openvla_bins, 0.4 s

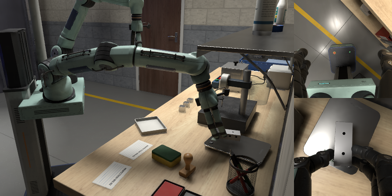R 291 130 967, 37 92 15, -29 26 -92, 34, tips 0 -29 176, 15 28 178, -15 28 178. L -60 -295 1487, 1 94 35, 23 33 -91, 152, tips 0 92 177, 15 -91 178, -15 -91 178. Camera 524, -1 -94 -35

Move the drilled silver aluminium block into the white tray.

96 115 146 128 149 136 32 128 128 128 128 128 128 128 128 128 128 128 128 128 128 128 255 128 128 128 128 128 128 128 128 128
